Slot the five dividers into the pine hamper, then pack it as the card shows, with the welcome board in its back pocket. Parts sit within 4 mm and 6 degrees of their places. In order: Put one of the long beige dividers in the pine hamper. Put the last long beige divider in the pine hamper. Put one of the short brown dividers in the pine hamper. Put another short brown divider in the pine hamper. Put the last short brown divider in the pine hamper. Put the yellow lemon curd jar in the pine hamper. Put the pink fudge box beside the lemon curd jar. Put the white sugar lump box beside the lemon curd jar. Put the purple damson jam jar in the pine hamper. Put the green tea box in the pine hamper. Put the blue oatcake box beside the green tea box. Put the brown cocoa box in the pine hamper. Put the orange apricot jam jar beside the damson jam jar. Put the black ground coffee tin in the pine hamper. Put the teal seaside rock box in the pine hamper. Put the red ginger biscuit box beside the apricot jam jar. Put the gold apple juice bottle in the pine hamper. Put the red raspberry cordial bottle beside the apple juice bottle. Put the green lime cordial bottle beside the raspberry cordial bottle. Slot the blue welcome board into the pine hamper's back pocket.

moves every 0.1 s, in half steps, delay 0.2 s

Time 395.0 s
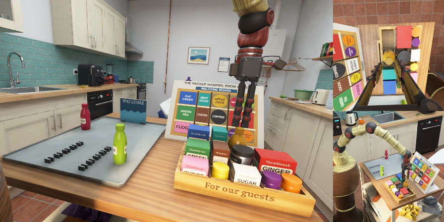C513 R556525371501600500480500402038e484398319

R402490539
R399496538
R399496538500498500500
R398494537
R397494540501498502500
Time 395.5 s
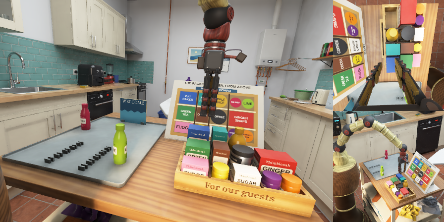C513 R531524382502600500481500402046e470390323

R397496540500498503500
R397496540500498503500
R399494541501498502500
R399494538501498502500
R398494537
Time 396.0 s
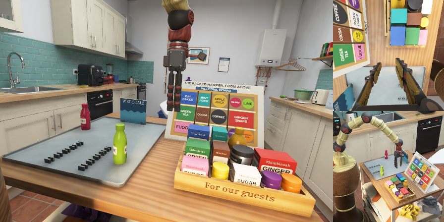C513 R504523393502600500483500402045e457385328

R397496540501498502500
R397496540
R397496540500498503500
R399496538
R400496540500498500500
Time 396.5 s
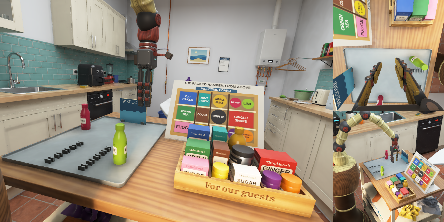C513 R476523403501600500484500401045e443383332

R400494540
R399494538501498502500
R399496538
R402496539501496502500
R403496540
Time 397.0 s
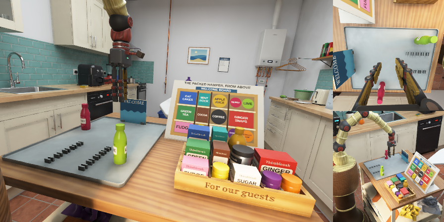C513 R449523414502600500485500401045e430384337

R401496541
R402498539500498503500
R402498539
R405506536
R411516534501498502500
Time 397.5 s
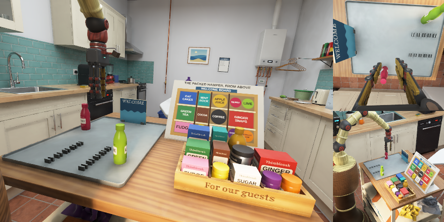C513 R422523425501600500488500401045e417387344

R430526528
R448528523
R472522510
R490512503
hold
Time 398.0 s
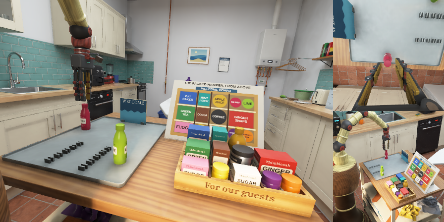C513 R404529432501600499489500401045e409394350

hold
hold
hold
hold
R500496497
R503496497
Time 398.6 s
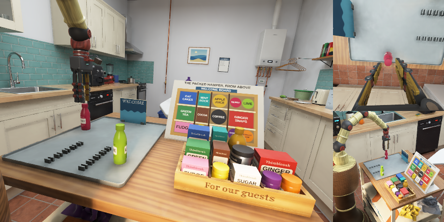C513 R404530433501600500489500401045e409395351

R505496496
hold
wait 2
R503500497501498502500
R506506498
R506518498
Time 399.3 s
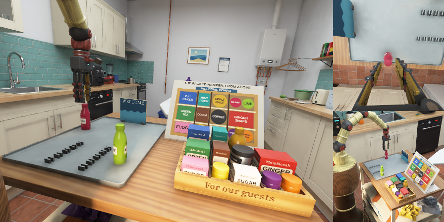C513 R404530432501600500489500401045e409395350

R503526497501500502473
R502524499
R500512497
R502502496
hold
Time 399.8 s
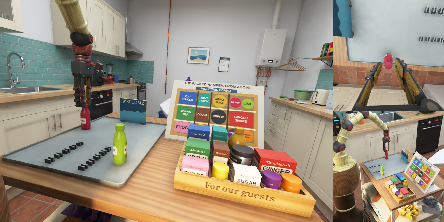C513 R405536433500600501490501401045e410398353

Re499502511
hold
hold
hold
hold
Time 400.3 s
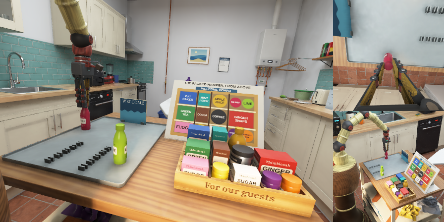C513 R405536432500600501490501401026e410397353

R502496499502500499504
hold
hold
hold
R502488496
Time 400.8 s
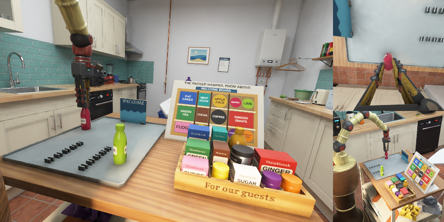C513 R405536433500600501490501401025e409397353

R503478497
R512458492
R525444487
R553442476
R578452468
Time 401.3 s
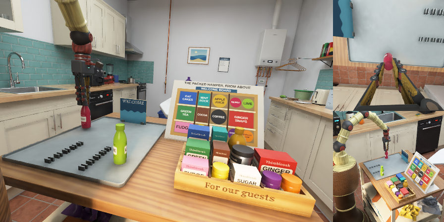C513 R407531432500600501490502401025e411393349

R596464461498502501500
R601472459
R603474458500502500500
R601472459
R603472458499502498500
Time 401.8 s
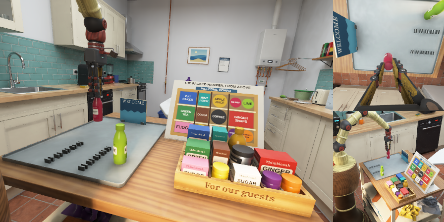C513 R429521423499600501488501401025e423384340

R603472458
R603472458499502498500
R603472458
R604474456499502498500
R604472459
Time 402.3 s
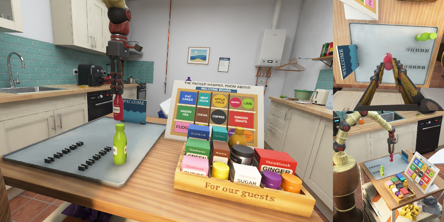C513 R456514413499600501487501401025e435380332

R603472458500502497500
R603474458
R602474456500502500500
R601474459
R601472459499502498500
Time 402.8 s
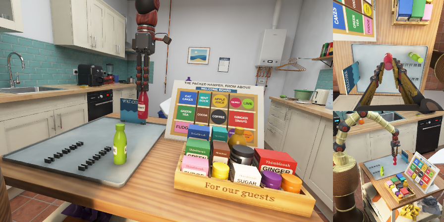C513 R484508402500600501485501401025e446378325

R601472459
R601474459500502497500
R601474459
R600478457499502498500
R600480457499502498500
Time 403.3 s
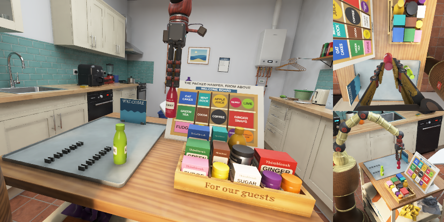C513 R512502392500600501484501401025e457379320

R600484460
R600484460500502497500
R600486457
R600486457502502499500
R601488459502502499500
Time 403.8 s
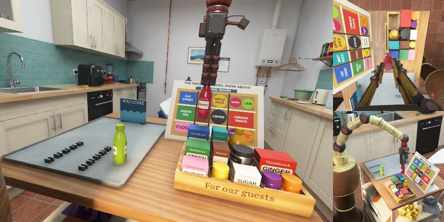C513 R540498381500600501482501402025e471384317

R600494457500502497500
R596504458
R587514463500502497500
R565532471
R541542481
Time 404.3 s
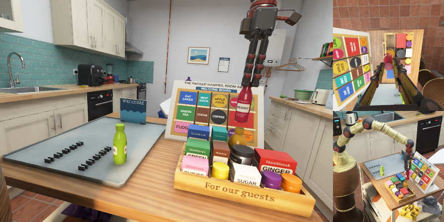C513 R567498370500600501481501402025e486395314

R518534490
R503518495
hold
R496496498500502500500
hold
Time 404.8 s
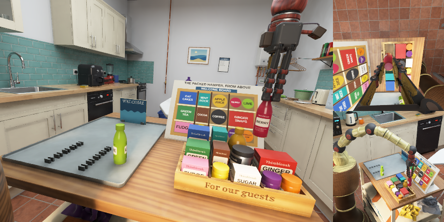C513 R576507367500600501480501402025e491401314

hold
hold
hold
R493494498
hold
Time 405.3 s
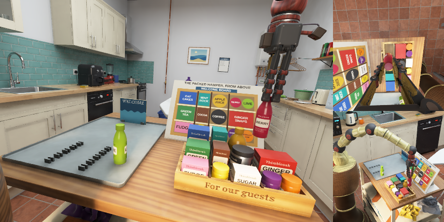C513 R576507367500600501479501402025e491401315

R493496498
hold
hold
hold
hold
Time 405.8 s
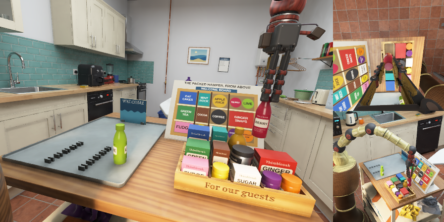C513 R575507367500600501479501402025e491401315

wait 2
R496498495
R498506494
R496526493497500500500
R496544493
R497558497
R499560498
R496552498
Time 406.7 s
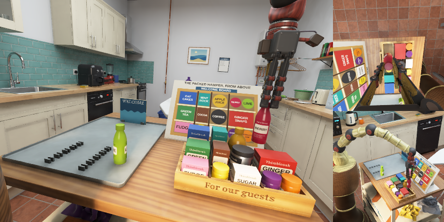C513 R575514366500600499479499402025e493405316

R495540497
R495522497
R496506498
R499498498
hold
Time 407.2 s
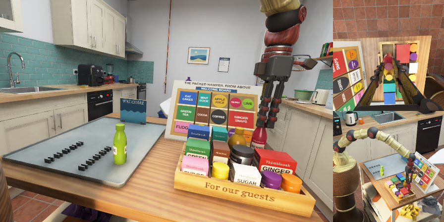C513 R575526366500600500479500402025e495409317

hold
R496494498
R496496498
R496504498
R496514498
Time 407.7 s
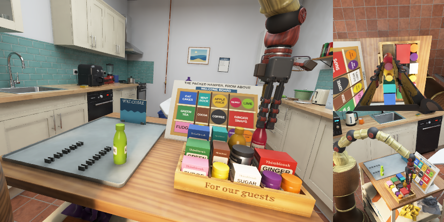C513 R575527366500600500479500402025e495410317

R496526498
R494534500500500500514
R493528498
R496514498
hold
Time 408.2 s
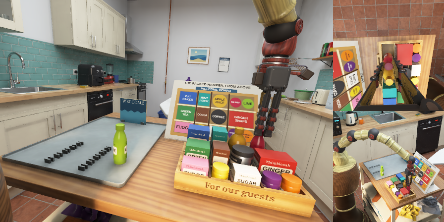C513 R575535366500600499479499402025e497414318

R497498497
hold
hold
hold
hold
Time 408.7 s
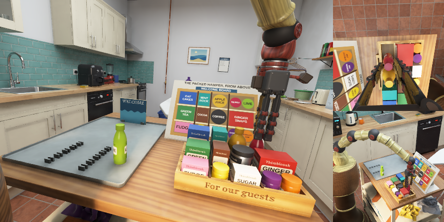C513 R575535366500600499479499402039e497414318

R496496498
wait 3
R497488500
R496478498
R490458498
R476446497
R451446497501498502500
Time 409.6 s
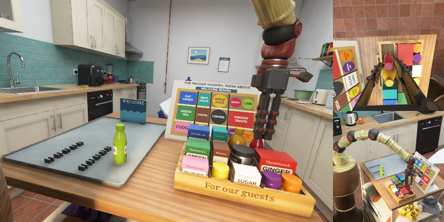C513 R575533366500600499479499402039e496411318

R425460498501498502507
R405474499500498500500
R395486500
R391492498498496501500
R391494498
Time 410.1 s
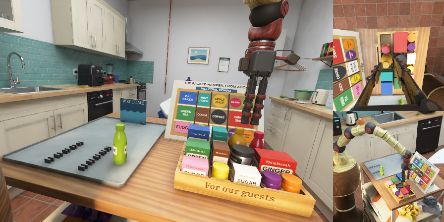C513 R558523366500600500481500402040e483395316

R391492498501498502500
R391492498501498502500
R391492498500496503500
R391492498
R392494499498498501500
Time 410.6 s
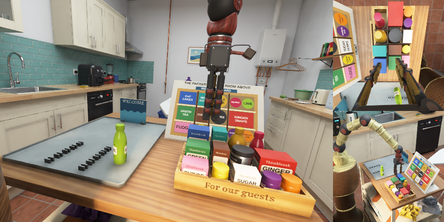C513 R529522366501600501483501401046e467383314

R392494499500496500500
R391494498
R391492498501498502500
R391492498500498503500
R392496499500496503500
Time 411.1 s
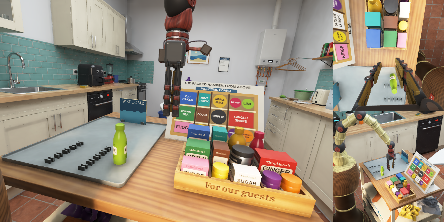C513 R500521366501600501486501401046e451375311

R395504500
R402514499500498503500
R421524499501498502500
R439530499
R465522498
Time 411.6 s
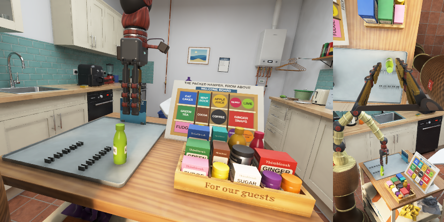C513 R473523366501600501489501401046e439372311

R487510500
R497502500
hold
hold
R500498497
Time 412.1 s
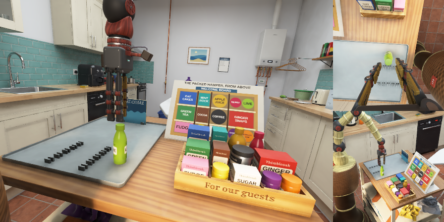C513 R467528366500600501489501401046e438373313

hold
R502498499
R503498497
Re513498518
R500498497
hold
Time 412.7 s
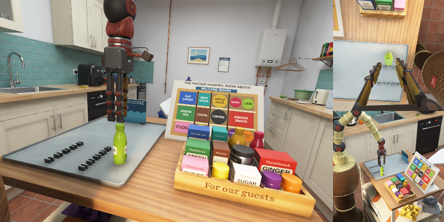C513 R467528366500600501489501401046e439373313

hold
R499504498500498500500
R497514497
R497528497
R499534498500500500472
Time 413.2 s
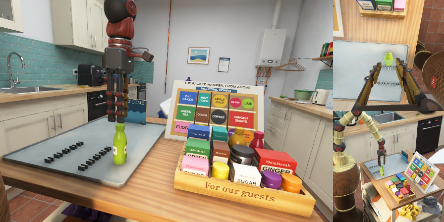C513 R467529366500600501490501401046e440374315

R499528498
R499514498500500500500
R499504498
hold
hold
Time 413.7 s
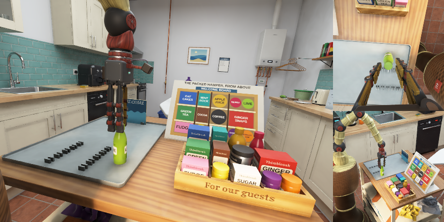C513 R467537366500600500490500401043e442378319

hold
hold
hold
R500496497
R500496497500500500504
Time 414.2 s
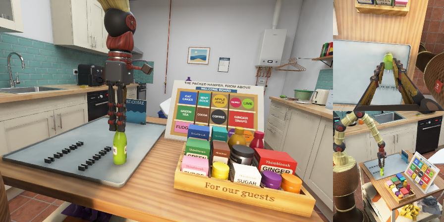C513 R467537366500600500490500401025e442378319

R500494497
hold
hold
hold
hold
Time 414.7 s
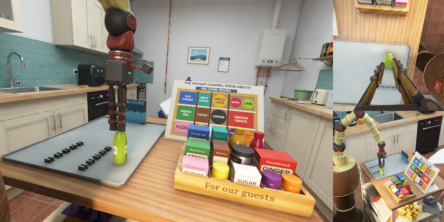C513 R467536366500600500490500401025e442378319

hold
R499488498
R500476497
R509456498
R521440498
R547432497
R570434496500502500500
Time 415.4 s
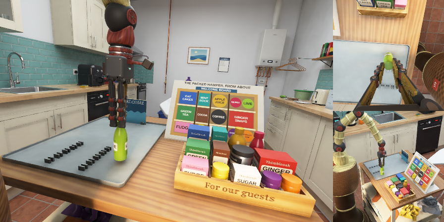C513 R468530366500600501490501401025e440373314

R587440497
R595444498499502498500
R600446497499504498500
R600444497
R597444497500502497500
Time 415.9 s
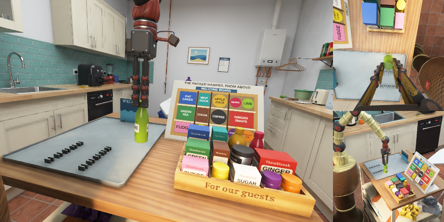C513 R489514366499600500488500401025e446370307

R595446495500502497500
R597450497
R600458497502502499500
R602468497500504497500
R605476497
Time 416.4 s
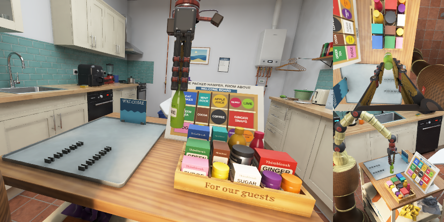C513 R516501365500600501486500401025e456372306

R607478496500502497500
R607480496502504499500
R607482496
R607482496500502497500
R605482497500502497500
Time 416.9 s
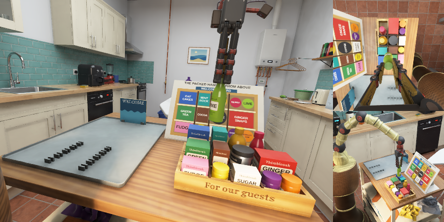C513 R545496365499600501483500401025e472380309

R605482497500504497500
R602494497
R598506495500502497500
R580520495500502497500
R560526497502502496500
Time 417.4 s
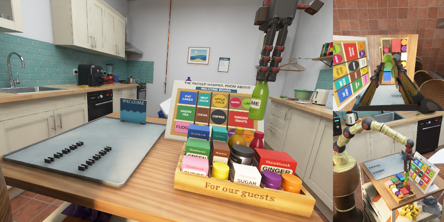C513 R574493365499600500481500402025e490396312

R530522498
R509510498
R497500497
hold
hold
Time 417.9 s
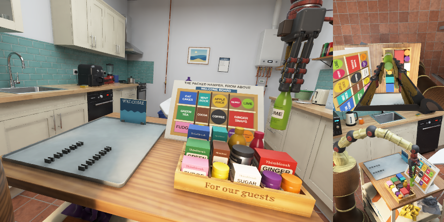C513 R586499364501600501480501402025e495404313

hold
hold
hold
R493494498
hold
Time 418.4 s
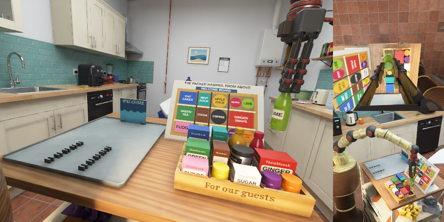C513 R586499364501600501480501402025e496404313

hold
hold
hold
R496496498
hold
hold
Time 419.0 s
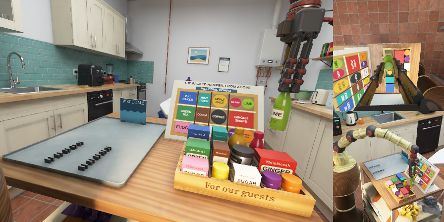C513 R585499364501600501480501402025e496404313

hold
R496500498
R496510495498500501500
R496530495
R496546495
R495558497
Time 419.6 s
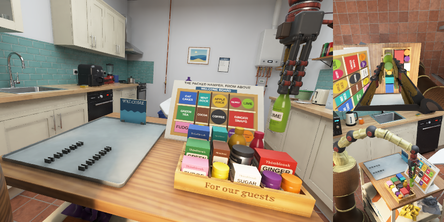C513 R585503364500600500480500402025e496406314

R496562498
R496562498
R496560498
R496548498
R496538498
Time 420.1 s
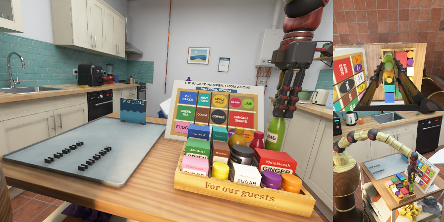C513 R585520364500600500480500402025e499413316

R496520498
R497506497
R497498497
hold
hold
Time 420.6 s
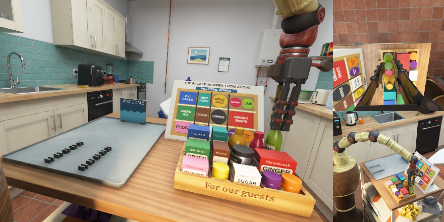C513 R585527364500600500480500402025e500416316

hold
R496502498
R496512498501500502500
R497526497
R500534497500500500513
R497528497
